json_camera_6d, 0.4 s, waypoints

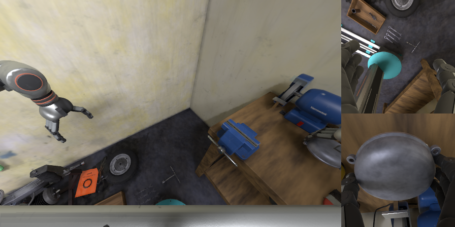R 644 145 462, 21 57 80, -43 -68 59, 120, tips 0 -74 145, 23 61 147, 0 63 147, -23 60 148. L -420 54 502, 0 66 75, 54 -63 56, 116, tips 0 67 145, 23 -66 146, 0 -66 147, -23 -66 147. Base. Head 0 49. Camera 1407, 0 -66 -75
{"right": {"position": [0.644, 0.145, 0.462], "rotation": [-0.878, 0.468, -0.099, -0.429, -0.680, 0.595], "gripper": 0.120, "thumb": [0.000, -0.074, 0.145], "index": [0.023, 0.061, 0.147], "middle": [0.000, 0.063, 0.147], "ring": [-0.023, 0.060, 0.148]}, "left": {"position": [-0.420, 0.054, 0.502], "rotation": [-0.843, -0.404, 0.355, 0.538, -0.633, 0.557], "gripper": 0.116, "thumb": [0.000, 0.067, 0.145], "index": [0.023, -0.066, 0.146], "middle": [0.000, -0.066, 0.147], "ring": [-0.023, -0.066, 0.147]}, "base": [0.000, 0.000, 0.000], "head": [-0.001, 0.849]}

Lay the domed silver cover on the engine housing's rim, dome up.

{"right": {"position": [0.594, 0.097, 0.438], "rotation": [-0.772, 0.593, -0.227, -0.610, -0.591, 0.528], "gripper": 0.105, "thumb": [0.000, -0.053, 0.152], "index": [0.023, 0.052, 0.149], "middle": [0.000, 0.046, 0.149], "ring": [-0.023, 0.050, 0.149]}, "left": {"position": [-0.420, 0.054, 0.503], "rotation": [-0.843, -0.403, 0.356, 0.538, -0.632, 0.557], "gripper": 0.117, "thumb": [0.000, 0.067, 0.145], "index": [0.023, -0.066, 0.146], "middle": [0.000, -0.066, 0.147], "ring": [-0.023, -0.066, 0.147]}, "base": [0.000, 0.000, 0.000], "head": [0.004, 0.851]}
